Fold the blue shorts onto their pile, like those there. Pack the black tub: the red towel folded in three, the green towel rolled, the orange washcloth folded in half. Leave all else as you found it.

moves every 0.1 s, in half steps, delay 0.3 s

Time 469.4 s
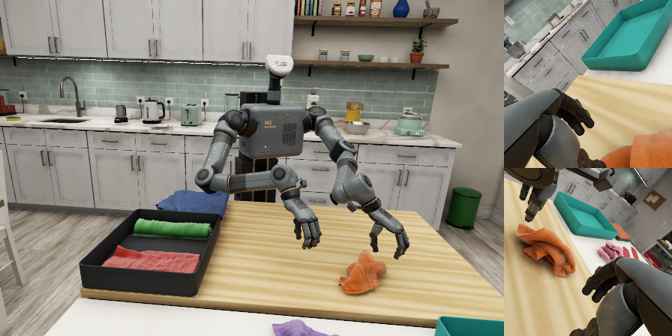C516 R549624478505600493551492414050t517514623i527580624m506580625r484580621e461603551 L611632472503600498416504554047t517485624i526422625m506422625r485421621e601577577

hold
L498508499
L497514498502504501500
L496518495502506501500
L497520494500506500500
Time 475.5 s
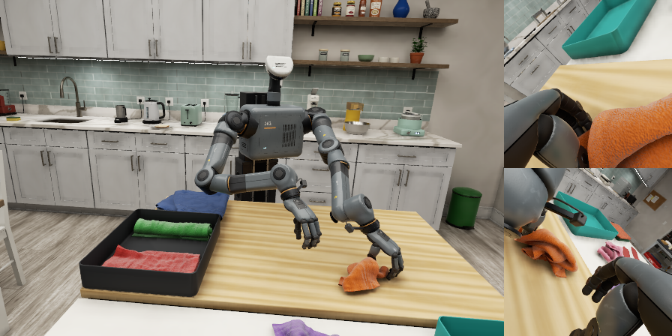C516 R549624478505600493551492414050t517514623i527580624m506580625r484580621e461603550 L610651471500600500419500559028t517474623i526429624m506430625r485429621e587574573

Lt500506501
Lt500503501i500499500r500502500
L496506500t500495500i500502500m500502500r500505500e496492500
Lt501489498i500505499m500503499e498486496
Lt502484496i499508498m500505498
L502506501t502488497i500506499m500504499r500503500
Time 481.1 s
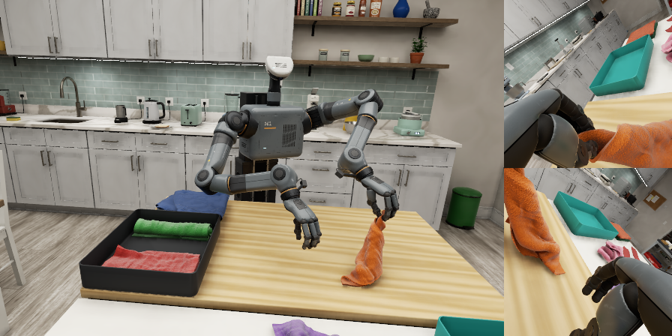C516 R549624478505600493551492414050t517514623i527580624m506580625r484580621e461603550 L611608492514597483438522575002t518458621i525440624m506440624r487444621e627522590

L499468530497506498500r500501500
L500476521498504499500m500506498
L499484513498504499500
L498492508
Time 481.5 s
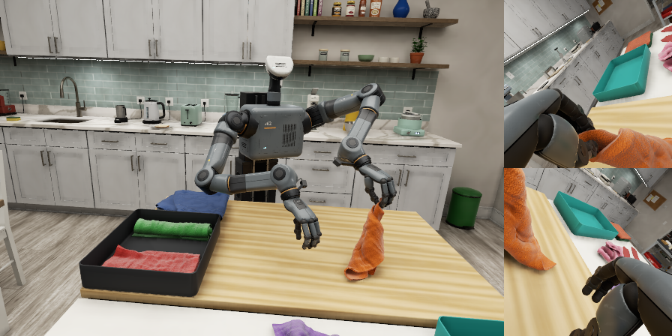C516 R549624478505600493551492414050t517514623i527580624m506580625r484580621e461603550 L611600499515597479442526578002t518459621i525440624m506440625r487444621e631517598

Lt501488496
hold
Li499510497
Lt501488495r500501500
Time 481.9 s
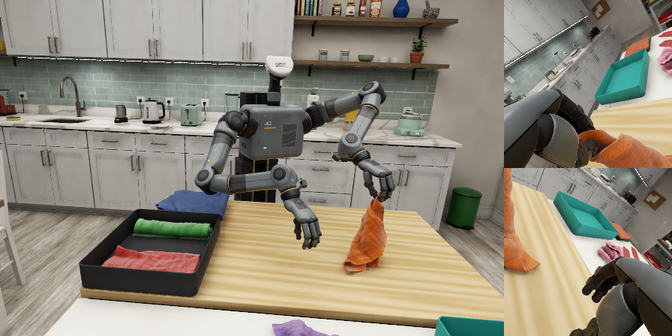C516 R549624478505600493551492414050t517514623i527580624m506580625r484580621e461603550 L611598501515596478444527578002t518459622i525440624m506440625r487445621e633516601

hold
L500500500m500506497
hold
hold
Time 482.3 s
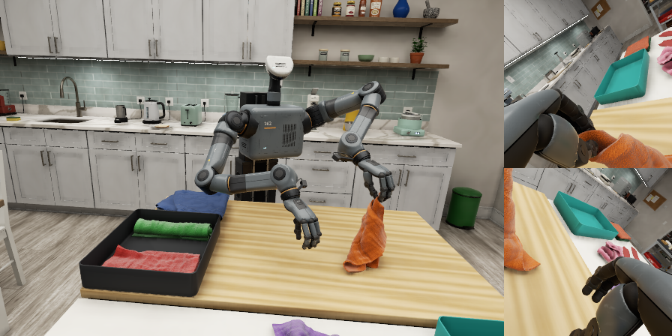C516 R549624478505600493551492414050t517514623i527580624m506580625r484580621e461603550 L611598501515596478444527578002t518458622i525440625m506440625r487446621e633516600

hold
Lm500506498
L498492503500502500500
L494480506498508499500e501486514
L489466510495514497500e505480524
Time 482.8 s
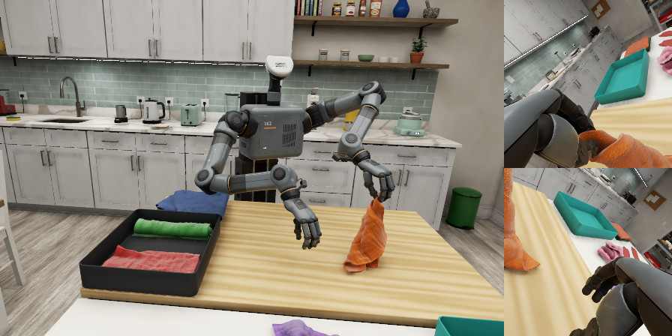C516 R549624478505600493551492414050t517514623i527580624m506580625r484580621e461603550 L611598501515596478444527578002t518458622i525440625m506441625r487446621e633516600

L487454514493518496500
L484450516493520496500
L485452514495520497500
L483454513495520497500
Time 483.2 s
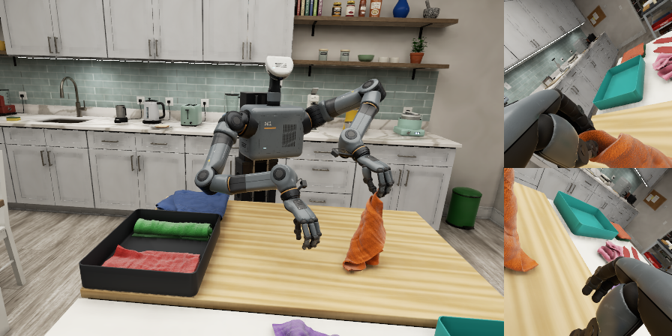C516 R549624478505600493551492414050t517514623i527580624m506580625r484580621e461603550 L609593502515596475450529582002t518459622i525440625m506441625r487446621e633513603

L483456513495522497500
L483458513493522496500e510488538
L486458513494520499500
L486462513494520499500
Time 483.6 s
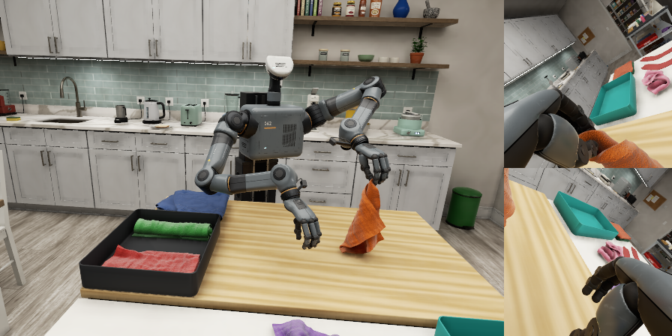C516 R549625478505600493551492414050t517514623i527580624m506580625r484580621e461603550 L605581505513594468466535587002t518459622i525440625m506441625r487446621e637510614

L484464511494522499500
L484464511494522499500
L481464512494522499500
L481466512494522499500
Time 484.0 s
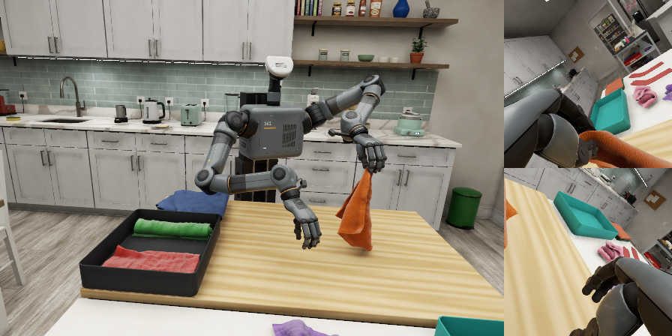C516 R549624478505600493551492414050t517514623i527580624m506580625r484580621e461603550 L602574507510592462478539589002t518459622i525440625m506441625r487446621e639509620

L484468511496522500500
L485472510496522500500
L485474510495522501500
L485476510496522502500
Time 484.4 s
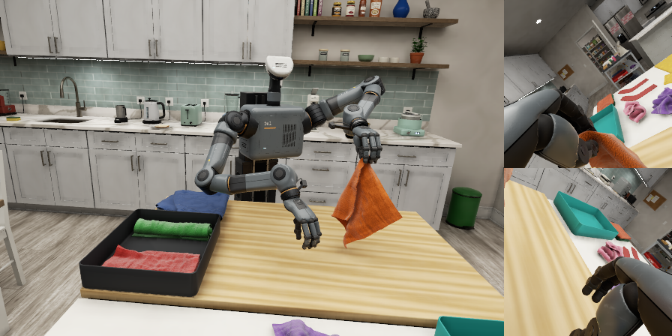C516 R549624478505600493551492414050t517514623i527580624m506580625r484580621e461603550 L598565510503590456495544590002t518458622i525440625m506441625r487446621e642509628

L487478511497522501500
L487480511497522501500e499494518
L488482509499522502500e498492515
L488484509500522500500e499494513
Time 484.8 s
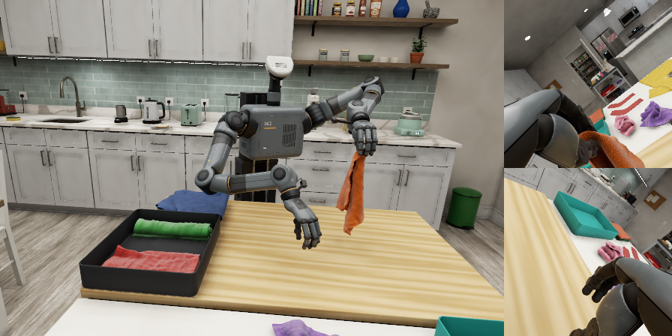C516 R549624478505600493551492414050t517514623i527580624m506580625r484580621e461603550 L595560512496589454508546588002t518458622i525440625m506441625r487446621e643510632

L488484509498522499500e497496512
L489484510497522501500
L490486508499522502500
L490488508499522502500
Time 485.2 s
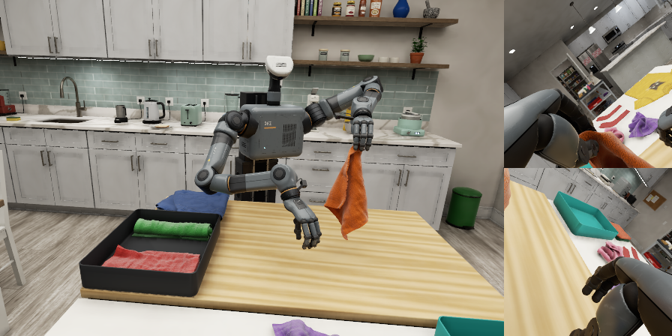C516 R549624478505600493551492414050t517514623i527580624m506580625r484580621e461603550 L592557514488588454522547585002t519458622i525440625m506441625r487446621e643509636

L488488509499522502500
L490492508500520500500
L491494507500518500500
L494496506500516500500
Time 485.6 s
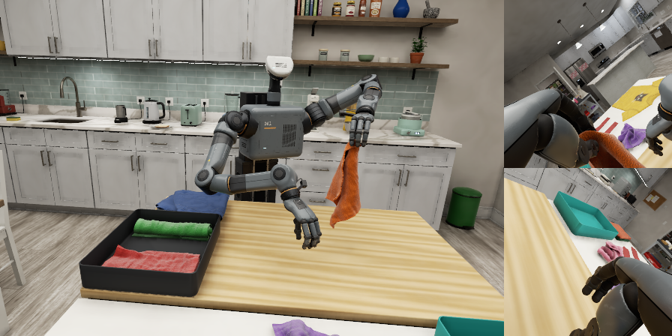C516 R549624478505600493551492414050t517514623i527580624m506580625r484580621e461603550 L589553516479587456537549579002t519458622i525440625m506441625r487446621e642507638

L497498505500512500500
hold
L499500502500502500500
hold
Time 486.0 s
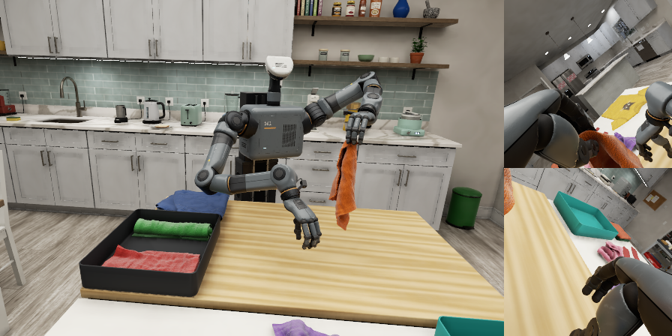C516 R549624478505600493551492414050t517514623i527580624m506580625r484580621e461603550 L588552517474587458545549574002t519459622i525440625m506442625r487446621e640504637

hold
hold
hold
hold
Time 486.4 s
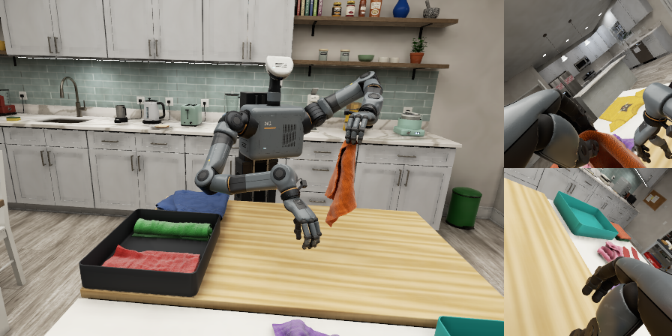C516 R549624478505600493551492414050t517514623i527580624m506580625r484580621e461603550 L588552517474587458546549574002t519459622i525440625m506442625r487446621e640504637

hold
hold
hold
hold
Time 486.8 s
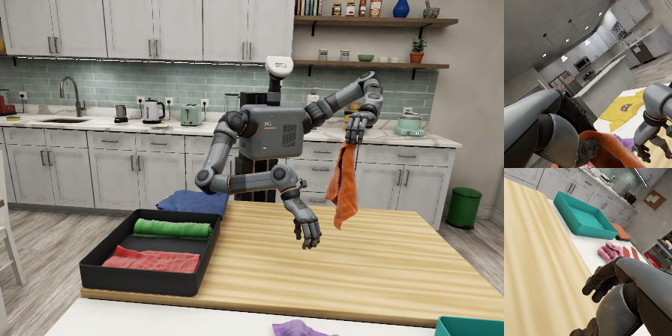C516 R549624478505600493551492414050t517514623i527580624m506580625r484580621e461603550 L588552517474587458546549574002t519459622i525440625m506442625r487446621e640504637

hold
hold
hold
hold
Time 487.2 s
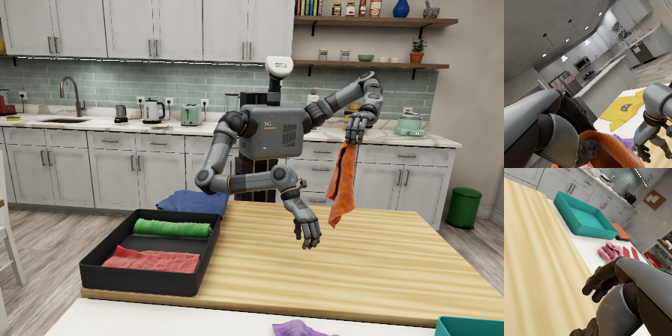C516 R549624478505600493551492414050t517514623i527580624m506580625r484580621e461603550 L588552517474587458546549574002t519459622i525440625m506442625r487446621e640504637

hold
hold
hold
hold
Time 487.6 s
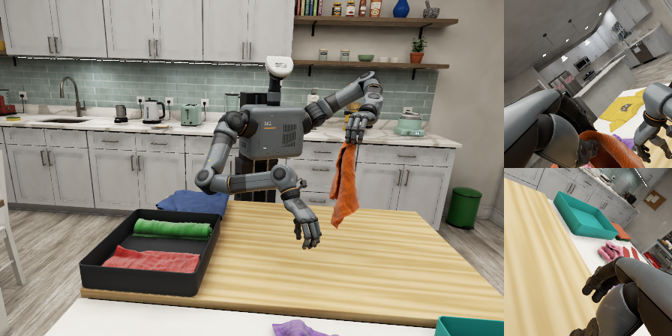C516 R549624478505600493551492414050t517514623i527580624m506580625r484580621e461603550 L588552517474587458546549574002t519459622i525440625m506442625r487446621e640504637

hold
hold
hold
hold
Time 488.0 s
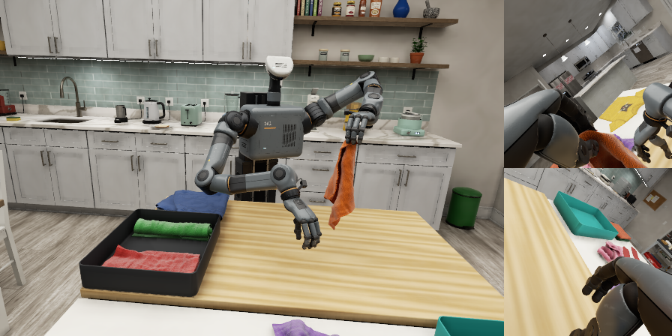C516 R549624478505600493551492414050t517514623i527580624m506580625r484580621e461603550 L588552517474587458546549574002t519459622i525440625m506442625r487446621e640504637

hold
hold
hold
hold
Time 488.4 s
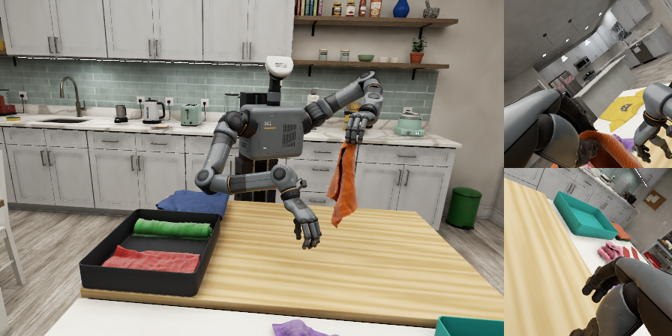C516 R549624478505600493551492414050t517514623i527580624m506580625r484580621e461603550 L588552517474587458546549574002t519459622i525440625m506442625r487446621e640504637

hold
hold
hold
hold
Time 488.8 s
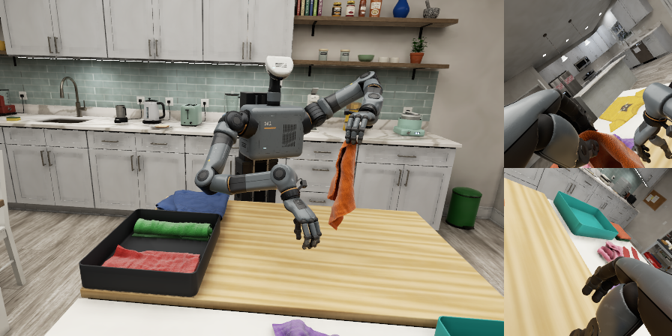C516 R549624478505600493551492414050t517514623i527580624m506580625r484580621e461603550 L588552517474587458546549574002t519458622i525440625m506442625r487446621e640504637

hold
hold
hold
hold
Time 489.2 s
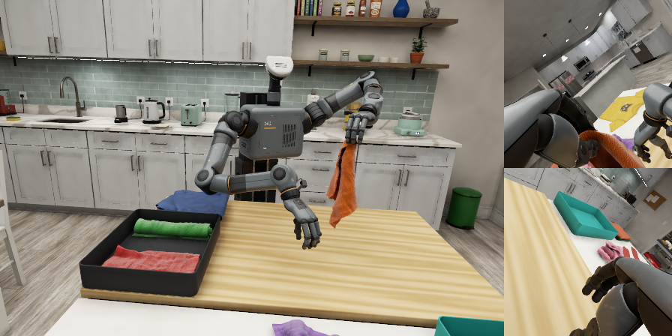C516 R549624478505600493551492414050t517514623i527580624m506580625r484580621e461603550 L588552517474587458546549574002t519458622i525440625m506442625r487446621e640504637

hold
hold
hold
hold
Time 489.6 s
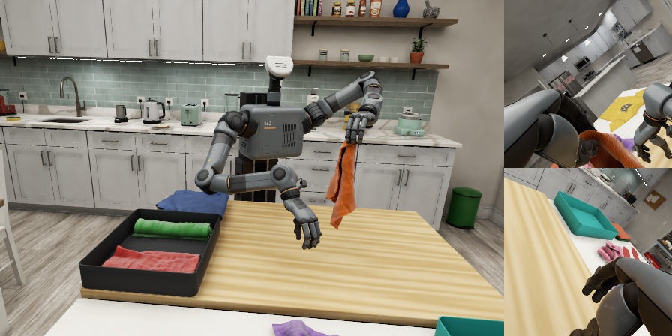C516 R549624478505600493551492414050t517514623i527580624m506580625r484580621e461603550 L588552517474587458546549574002t519458622i525440625m506442625r487446621e640504637

hold
hold
hold
hold
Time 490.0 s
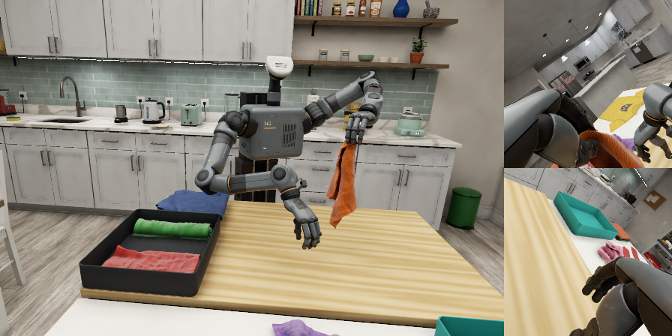C516 R549624478505600493551492414050t517514623i527580624m506580625r484580621e461603550 L588552517474587458546549574002t519458622i525440625m506442625r487446621e640504637

hold
hold
hold
hold
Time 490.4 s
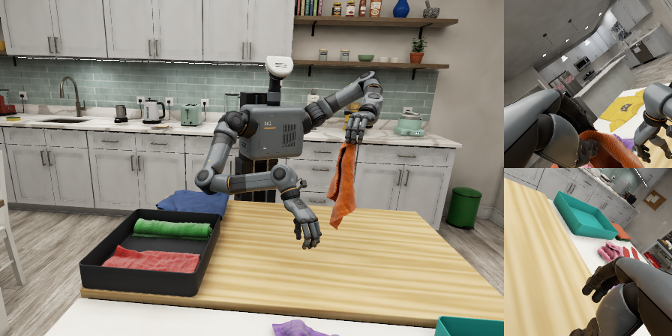C516 R549624478505600493551492414050t517514623i527580624m506580625r484580621e461603550 L588552517474587458546549574002t519458622i525440625m506442625r487446621e640504637

hold
hold
hold
R499498509500496500500
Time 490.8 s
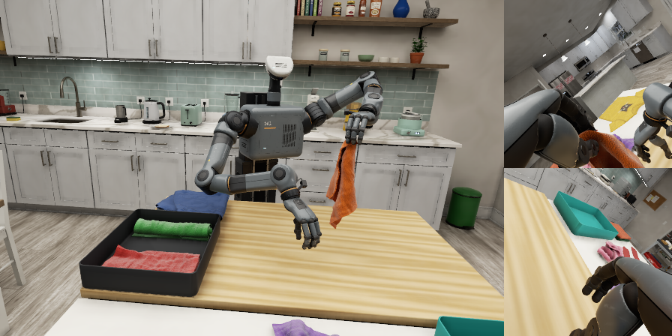C516 R549624478505600493551492414050t517514623i527580624m506580625r484580621e461603550 L588552517474587458546549574002t519458622i525440625m506442625r487446621e640504637

R498496520500492500500m500499500r500499500
R495494527500488500500
R494494534500484500500t500502500m500499500
R496494535498482499500t500501500i500499500
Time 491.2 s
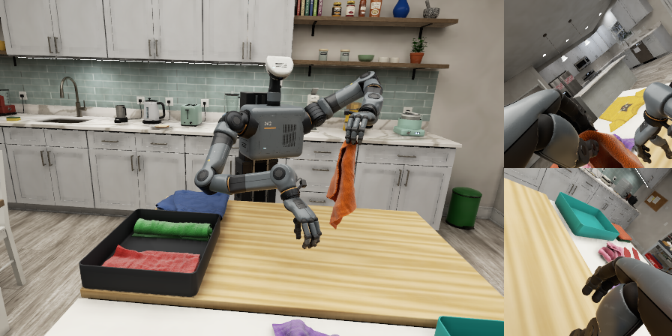C516 R549624480505600493554492416050t517514623i527580624m506580625r484580621e460604551 L588552517474587458546549574002t519458622i525440625m506442625r487446621e640504637

R498494536498482499500i500500501r500499500
R498492536500482500500i500499500
R499492534500482500500
R499494534500482500500t500504500i500498500m500499500
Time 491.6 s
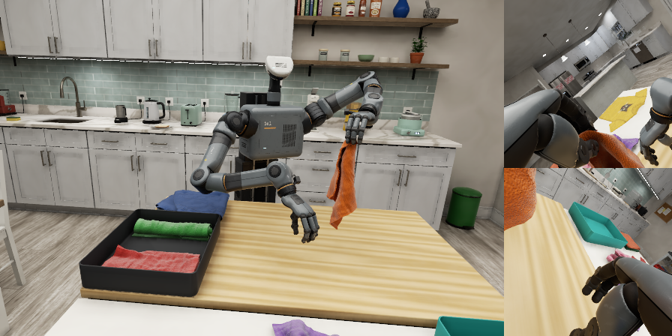C516 R548623487506600492564490423048t517515623i526579625m506579625r485579621e455604553 L588552517474587458546549574002t519458622i525440625m506442625r487446621e640504637

R500494535501484498500t500501500r500499500
R500494535501484498500t500504500i500498500m500499500
R501494533498482499500t500499500i500499500m500499500r500499500
R503494534498482499500t500499500m500499500
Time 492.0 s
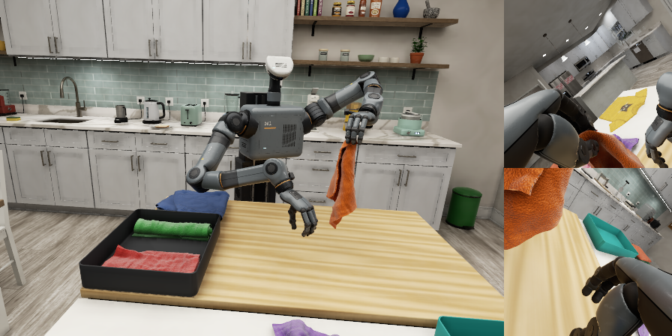C516 R548622494507600493573490432045t517517624i526578625m506578625r485578621e451603555 L588552517474587458546549574002t519458622i525440625m506442625r487446621e640504637

R503494534501482498500t500499500r500499500
R503492534501482498500m500499500
R505492535501484498500m500500501r500499500
R506494534499484497500t500504500i500497500m500499500
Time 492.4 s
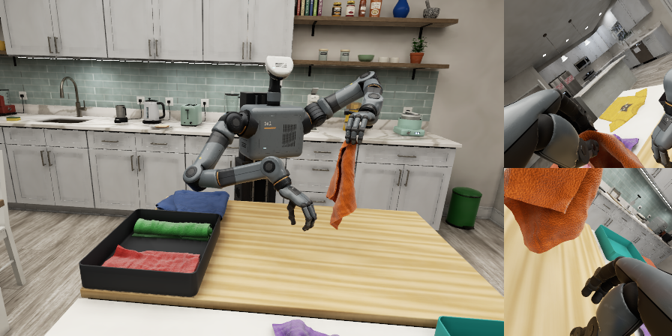C516 R549620502509599493581489443044t517516624i526577625m506577625r485577621e447602557 L588552517474587458546549574002t519458622i525440625m506442625r487446621e640504637

R506494534498482499500t500502500i500499500r500499500
R508492535498482499500t500504500i500498500m500498500
R509492533501484498500t500500499m500499500r500499500
R508494530501484498500t500499500i500500501
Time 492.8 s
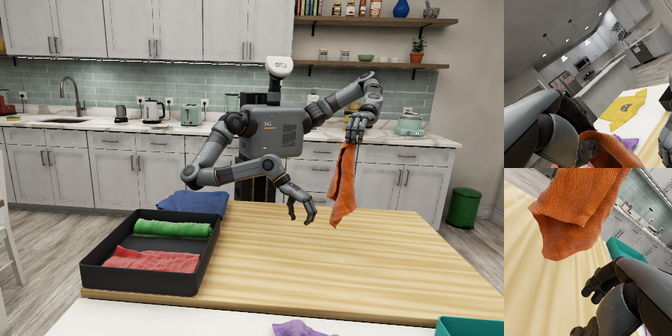C516 R550619509511599494588488453041t517519624i526575625m506577625r485577621e445601558 L588552517474587458546549574002t519458622i525440625m506442625r487446621e640504637

R508496526501486498500i500501500
R507496520501490498500
R504496514500494500500
R500498507500496500500
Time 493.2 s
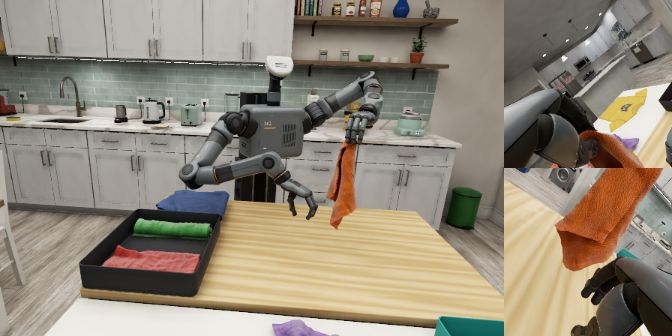C516 R552618516512599495592487464041t517518623i526575625m506575625r485576621e444601558 L588552517474587458546549574002t519458622i525440625m506442625r487446621e640504637

hold
hold
hold
hold
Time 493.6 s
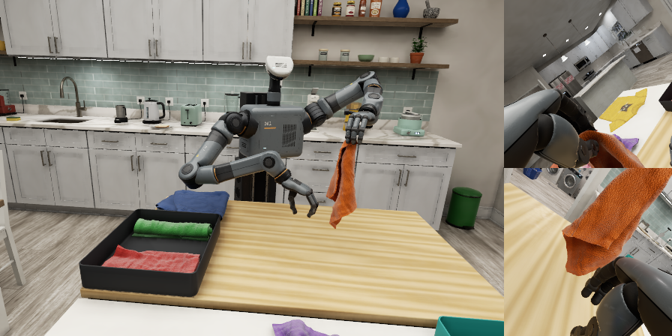C516 R552617518513599496593486467041t517518623i526575625m506575625r485576621e443600558 L588552518474587458546549574002t519458622i525440625m506442625r487446621e640504637

hold
hold
hold
hold
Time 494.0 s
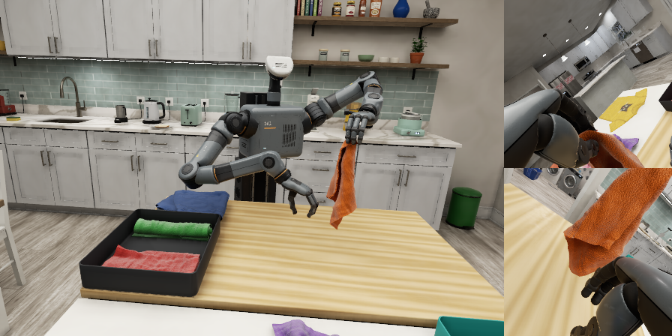C516 R552617517513599496593486467041t517518623i526575625m506575625r485576621e443600558 L588552517474587458546549574002t519458622i525440625m506442625r487446621e640504637

hold
hold
hold
hold
hold
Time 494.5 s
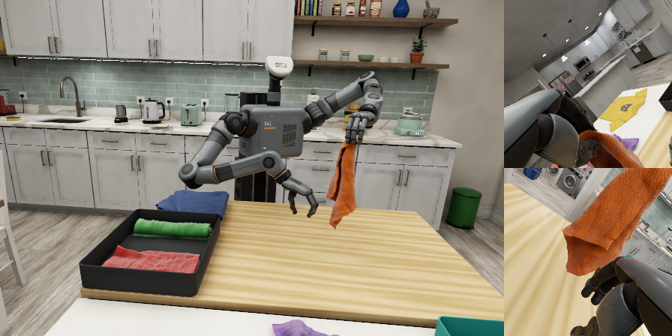C516 R552617517513599496593486467041t517518623i526575625m506575625r485576621e443600558 L588552517474587458546549574002t519458622i525440625m506442625r487446621e640504637

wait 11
R502496489503500499500
R501490478504498500500
R503486467509498501500
R503484463512498500500
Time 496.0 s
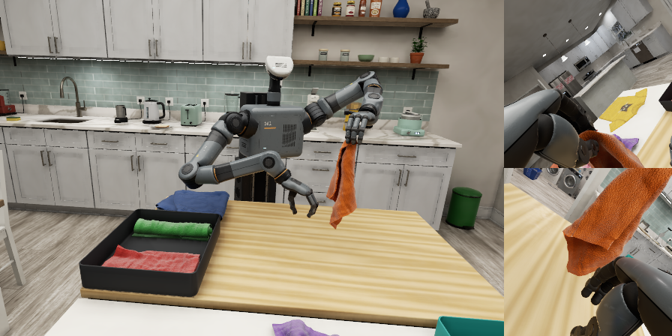C516 R552617517513599496593487467041t517518623i526575625m506575625r485576621e444600558 L588552518474587458546549574002t519458622i525440625m506442625r487446621e640504637

R506482462512498500500
R507482465512498500500
R509482468510498499500
R512482472510498499500
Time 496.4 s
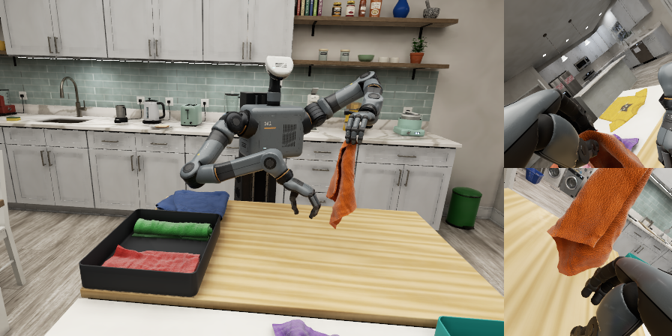C516 R553614510513599504594489468041t517518623i526576625m506575625r485576621e447597552 L588552517474587458546549574002t519458622i525440625m506442625r487446621e640504637

R512484475512498500500
R515484479512498500500
R516486484512498500500
R520484489513498498500
